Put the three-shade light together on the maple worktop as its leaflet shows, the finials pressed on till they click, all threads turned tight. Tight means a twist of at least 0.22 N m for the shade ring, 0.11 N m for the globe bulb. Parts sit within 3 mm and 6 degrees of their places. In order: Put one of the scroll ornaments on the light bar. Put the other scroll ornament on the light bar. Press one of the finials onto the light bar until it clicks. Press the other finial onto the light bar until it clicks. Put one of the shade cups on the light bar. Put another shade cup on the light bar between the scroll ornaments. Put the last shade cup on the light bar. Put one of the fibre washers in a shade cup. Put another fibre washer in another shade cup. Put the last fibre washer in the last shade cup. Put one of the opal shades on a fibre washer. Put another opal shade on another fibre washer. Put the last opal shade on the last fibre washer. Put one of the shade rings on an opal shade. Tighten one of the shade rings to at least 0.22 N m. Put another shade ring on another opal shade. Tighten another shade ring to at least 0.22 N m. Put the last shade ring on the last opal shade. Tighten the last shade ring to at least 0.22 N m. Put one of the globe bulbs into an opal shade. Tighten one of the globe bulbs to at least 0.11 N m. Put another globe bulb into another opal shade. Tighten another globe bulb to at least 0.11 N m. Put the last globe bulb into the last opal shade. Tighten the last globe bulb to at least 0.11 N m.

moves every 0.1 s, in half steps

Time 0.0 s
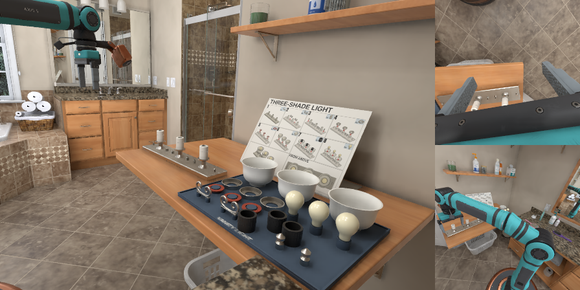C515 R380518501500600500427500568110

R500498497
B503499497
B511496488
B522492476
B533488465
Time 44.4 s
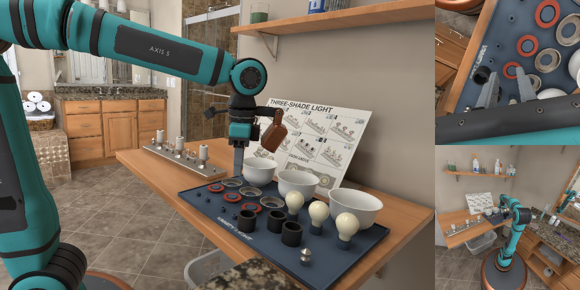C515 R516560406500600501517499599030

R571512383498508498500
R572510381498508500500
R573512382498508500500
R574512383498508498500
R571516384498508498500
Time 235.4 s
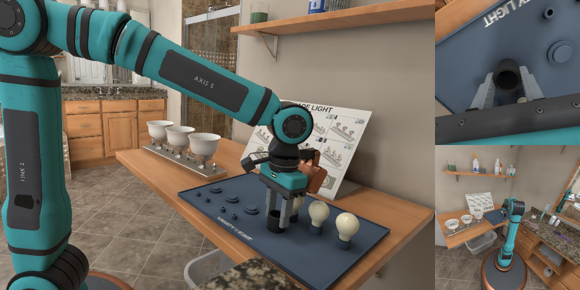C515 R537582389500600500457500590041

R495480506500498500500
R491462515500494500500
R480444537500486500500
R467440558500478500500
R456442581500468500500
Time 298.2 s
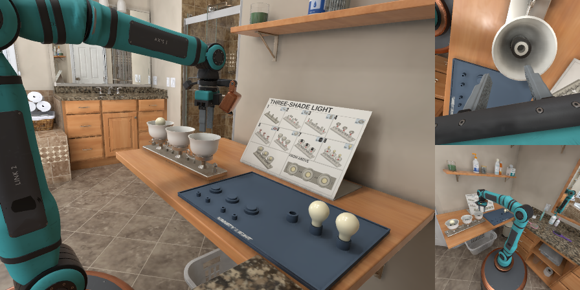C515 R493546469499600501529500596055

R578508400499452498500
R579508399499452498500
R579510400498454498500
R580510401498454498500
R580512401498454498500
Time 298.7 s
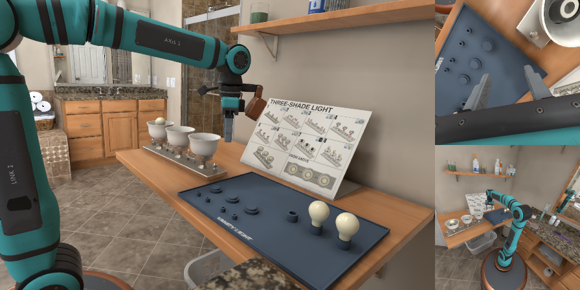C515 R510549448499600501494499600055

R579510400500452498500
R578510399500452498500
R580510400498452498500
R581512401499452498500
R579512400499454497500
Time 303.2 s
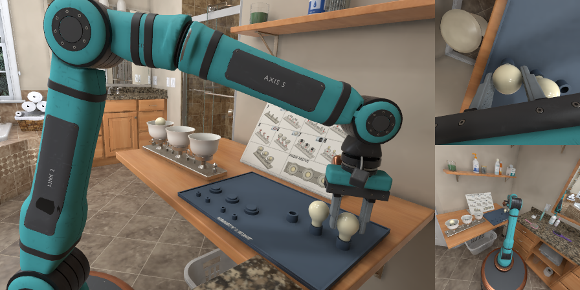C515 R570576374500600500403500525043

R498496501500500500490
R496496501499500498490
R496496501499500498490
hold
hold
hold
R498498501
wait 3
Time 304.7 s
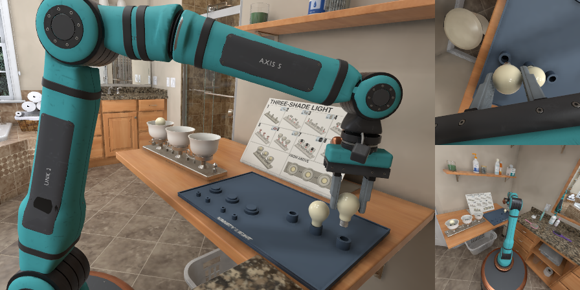C515 R568562376500600500403500522043

R460388549500480500500
R447408567500472500500
R434432581500466502500
R424458595500460502500
R418472603502456500500
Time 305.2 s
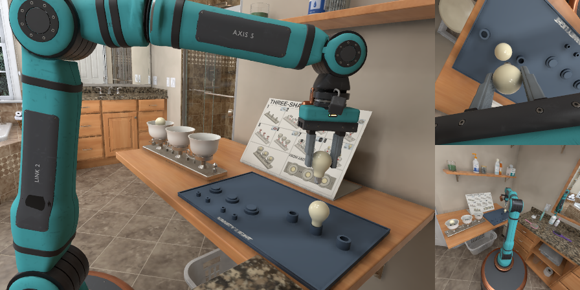C515 R556546392500600499400500499043

R412480608502454500500
R411480608502452500500
R413482609500452502500
R412482609502452502500
R413482609502454501500
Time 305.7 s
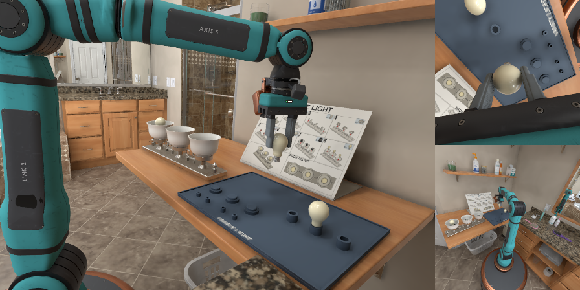C515 R537543415500600499407500464043

R413482610502454501500
R412482608502452501500
R413484608502452501500
R411484607502452501500
R412482609502454501500
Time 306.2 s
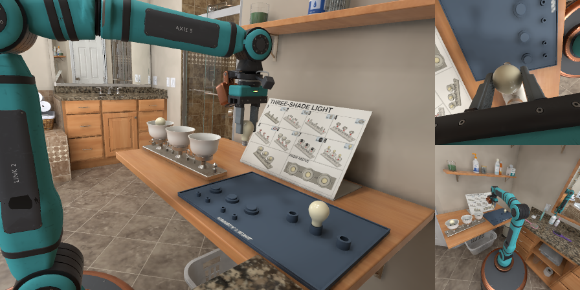C515 R519539439500600499425500433043

R412482609502454501500
R413482608501452501500
R413484609501452501500
R412484608501452502500
R411488608501452502500
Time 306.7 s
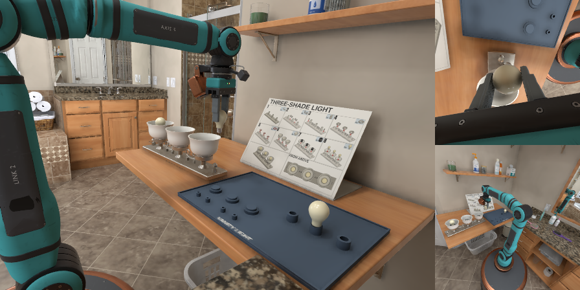C515 R500536462500600499453499412043

R412492608503452501500
R413494609503452501500
R412496610503454501500
R413498609501454502500
R413500609500452502500
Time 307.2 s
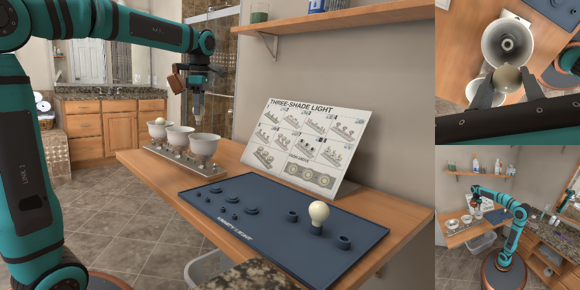C515 R481535486500600499487499401043

R415504608502452502500
R417512604502454502500
R428520589502462500500
R440528573502468500500
R458528550502478500500
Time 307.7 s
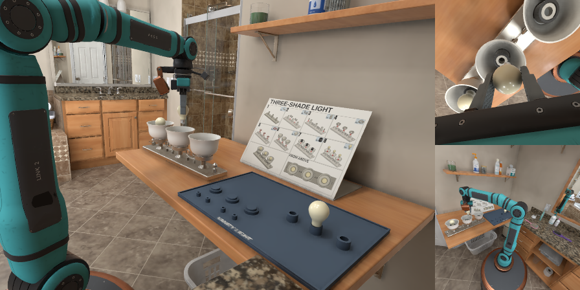C515 R466539506501600500517500401043

R475524531502486502500
R487514514
hold
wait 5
R499498496
hold
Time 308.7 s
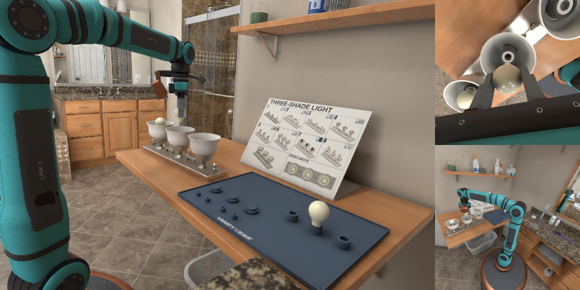C515 R464542509500600500521500402043

hold
hold
R499512496
R499528496
R499542496
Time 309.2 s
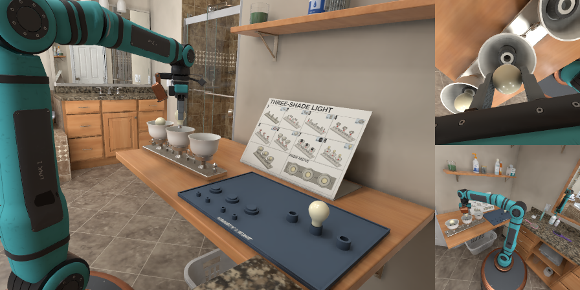C515 R464545508500600500521500402043

R500544498
R498540498
R498534498
R498526498
R498518498
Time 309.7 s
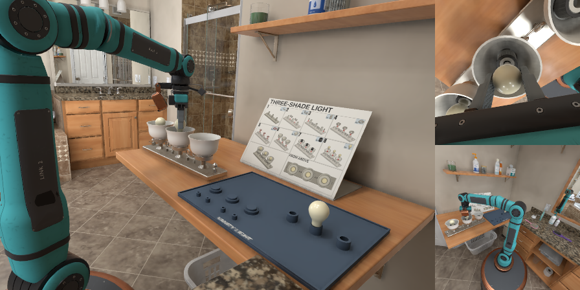C515 R464553508500600500521500402043

hold
R498502498
hold
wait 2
R498504498
R498508498500502500500
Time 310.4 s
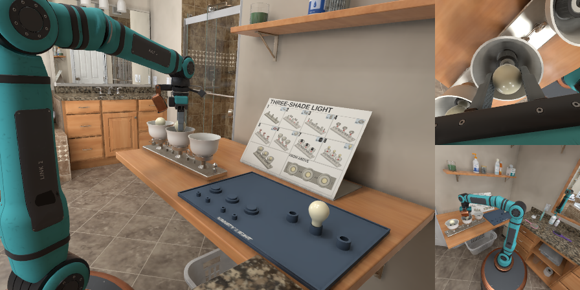C515 R464555508500600500521500402043

R498508498500514500500
R498504498500534500500
R499504496500572500500
R499504496500606500500
R498504496500630500500
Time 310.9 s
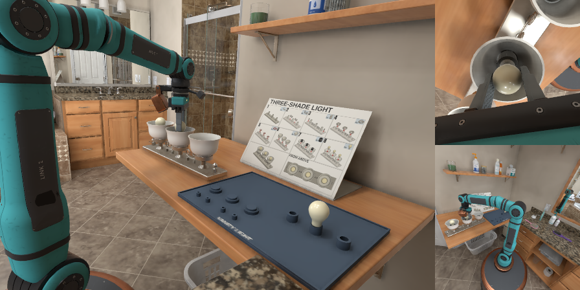C515 R464555509500600500485500401043

R497504496500638500500
R499504496500638500500
R498504497500638500500
R500504497500638500500
R499504497500640500500
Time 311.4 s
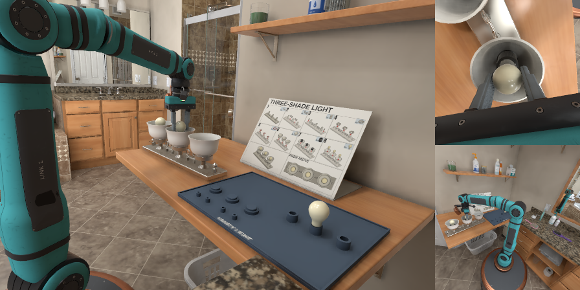C515 R464555509500600500408500462043

R499504497500640500500
R498504498500640500500
R500504498500640500500
R499504496500640500500
R498504496500640500500
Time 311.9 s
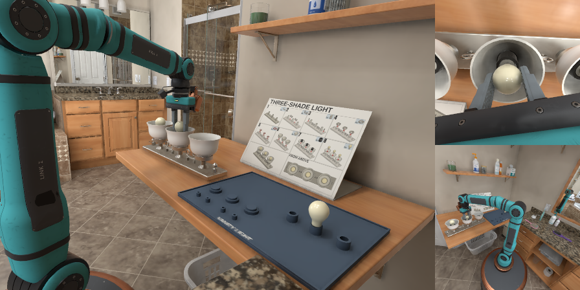C515 R464556509500600500421500561043

R500504497500638500500
R500504497500638500500
R499504497500638500500
R499504496500640500500
R500504496500640500500
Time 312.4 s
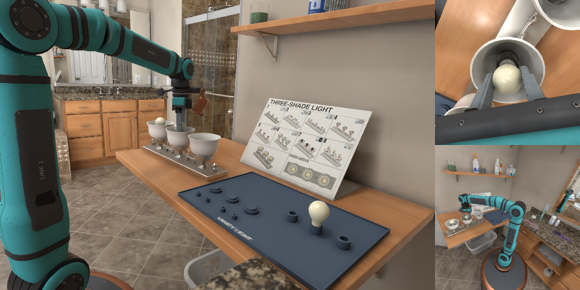C515 R464556509500600500513500599043

R499504496500640500500
R499504496500640500500
R500504496500640500500
R499504496500640500500
R499504497500638500500
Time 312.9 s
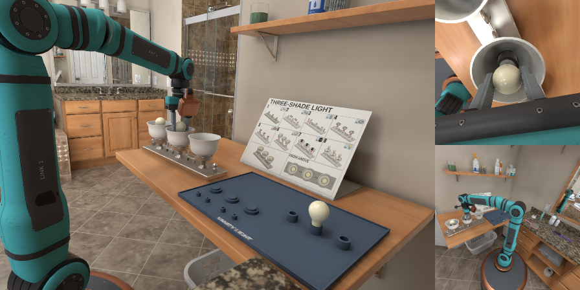C515 R464556509500600500592500539043

R500504496500632500500
R499504496500592500500
R500502496500548500500
R499502496500516500500
hold
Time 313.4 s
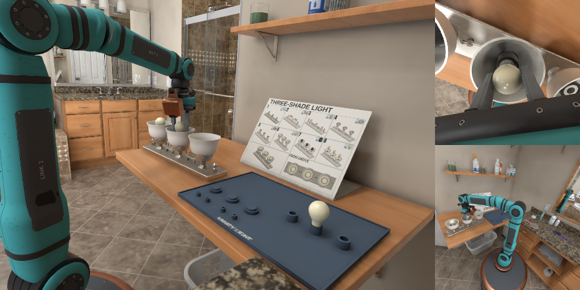C515 R464556509500600500598500478043

hold
R499502496500466500510
R499502496500428500509
R499502496500392500500
R498498498500374500500
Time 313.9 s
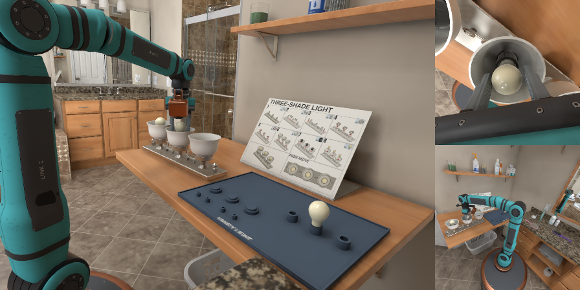C515 R464557508500600500599500512052

R498498498500366500500
R498498499502362501500
R498498499503362499500
R499496499501362499500
R498496497502362499500
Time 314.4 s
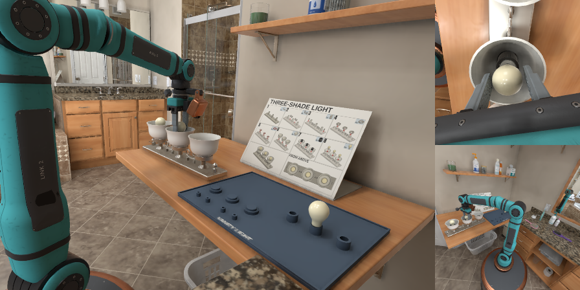C515 R464557508500600500541500591052

R498496496500362500500
R499498496500362500500
R500498498500362500500
R498498498502362500500
R499498497502362501500
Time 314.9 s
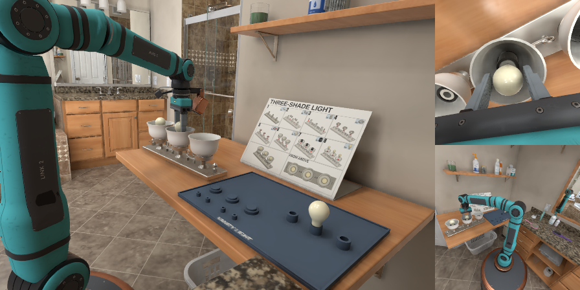C515 R464557508500600500442500581052

R500496497500362500500
R499496499501362499500
R499498498500362500500
R499498498500360500500
R500498498500360500500
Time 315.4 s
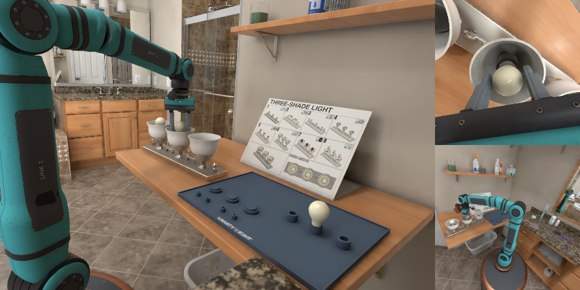C515 R464557508500600500401500490052

R498496498500362500500
R499496497500362500500
R499498497500362500500
R499498499500362500500
R499498498498362501500
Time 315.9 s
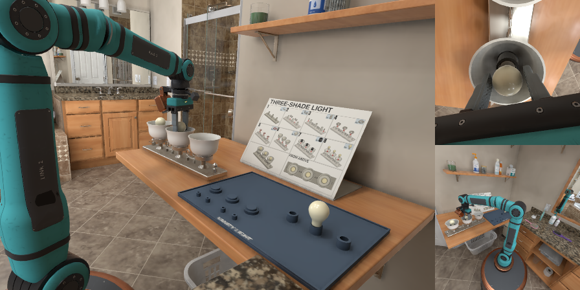C515 R464557508501600500459500409052

R497496499498362501500
R500498498500362500500
R498498498500362500500
R499498496500370500500
R499496497500410500500
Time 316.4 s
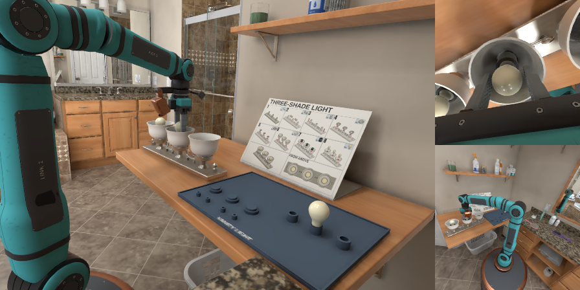C515 R464557508500600500558500418052

R500498497500462500494
R499498499500522500500
R499498499500566500494
R499498499500602500494
R500498497500624500500
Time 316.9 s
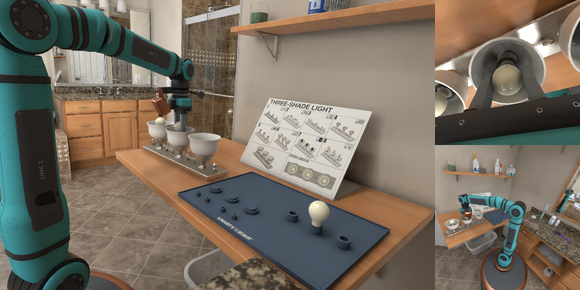C515 R464557509500600500546500411044

R499498497500634500494
R499498498500638500500
R500498496500638500500
R499498496500640500500
R499498496500638500500
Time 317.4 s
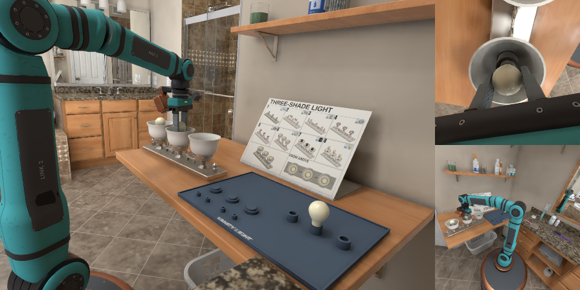C515 R464557509500600500448500415044

R500498496500638500500
R499498496500638500500
R499498497500640500500
R500498496500640500500
R499498496500638500500
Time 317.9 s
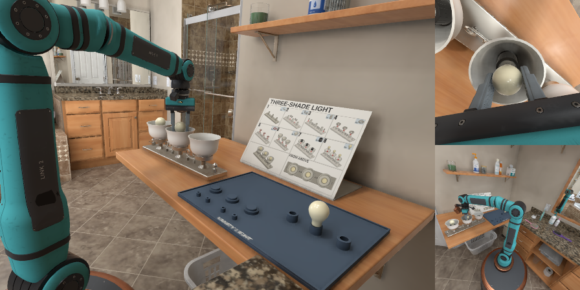C515 R464557509500600500400500503044

R498498496500638500500
R499498496500638500500
R498498496500638500500
R499498496500638500500
R498498496500638500500
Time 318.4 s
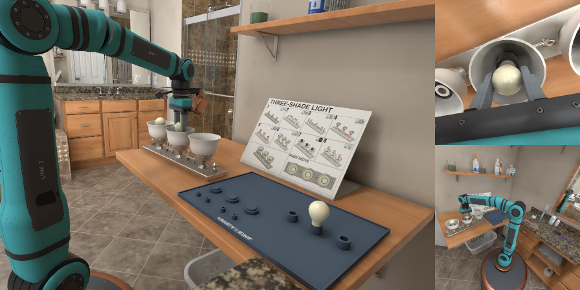C515 R464557509500600500452500588044

R497498496500638500500
R499498498500638500500
R498498496500638500500
R498498496500640500500
R499498496500640500500
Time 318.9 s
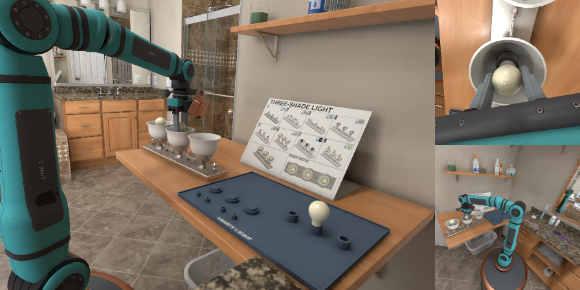C515 R464557509500600500552500585044

R498498497500638500500
R500498497500638500500
R499498497500638500500
R499498497500632500500
R498498498500592500500
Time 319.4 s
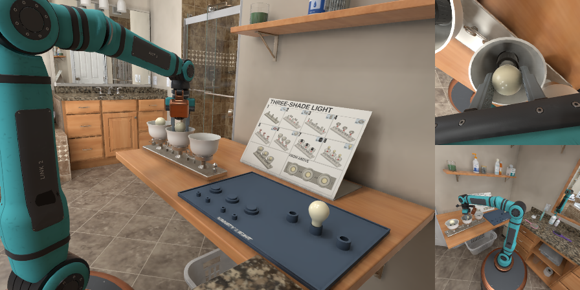C515 R464557508500600500600500498044

R498498498500548500500
hold
hold
hold
R500498498500464500510
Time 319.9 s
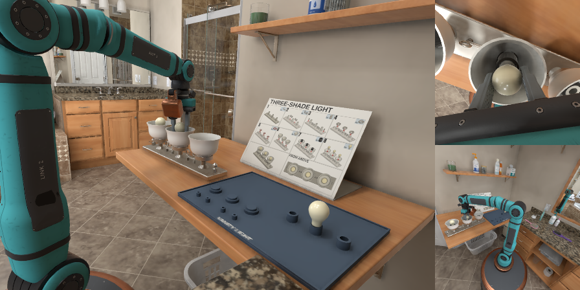C515 R464557508500600500597500478044

R500498498500428500509
R500498498500392500500
R498496496500374500500
R498496496500366500500
R499496497500362500500
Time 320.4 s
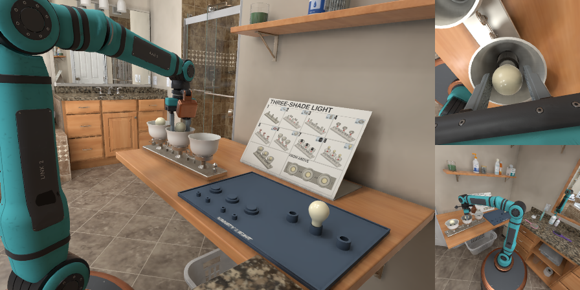C515 R464557508500600500587501550053

R498498499501362498500
R499498499501362499500
R498498497502362499500
R498498496500362500500
R500498498500362500500
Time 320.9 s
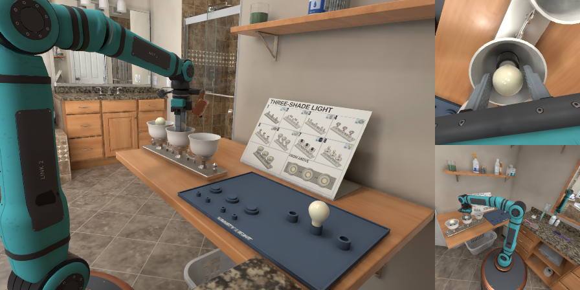C515 R464557508500600500500500600053

R500498498500362500500
R498496498502362500500
R499496497502360501500
R500496497500360500500
R499498499500362500500
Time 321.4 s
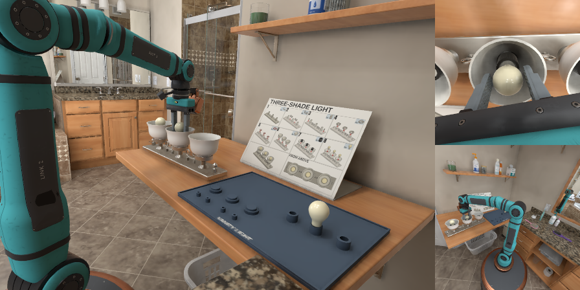C515 R464557508500600500413500550053

R499498498500362500500
R499498496500362500500
R500498496500362500500
R498498498500362500500
R498496499500362500500
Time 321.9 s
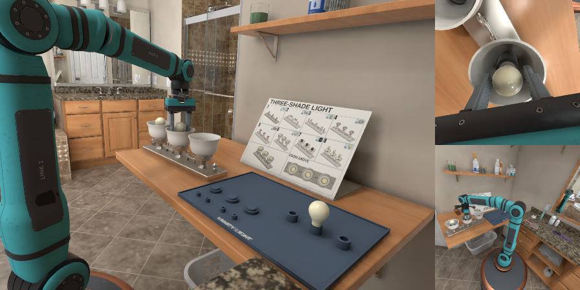C515 R464557508500600500413500450053

R498496499500362500500
R500496497500362500500
R499498498498362501500
R499498498498362501500
R498498498500362500500
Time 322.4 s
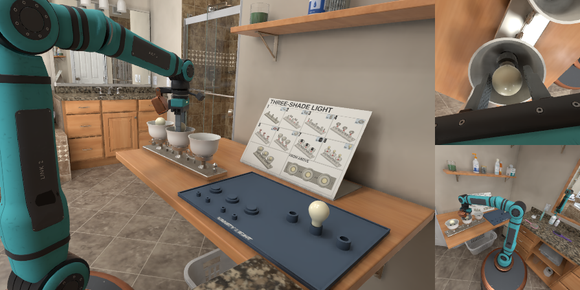C515 R464557509500600500499500400053

R498498498500362500500
R498496498500370500500
R499498497500410500500
R500498497500460500494
R498498496500520500500
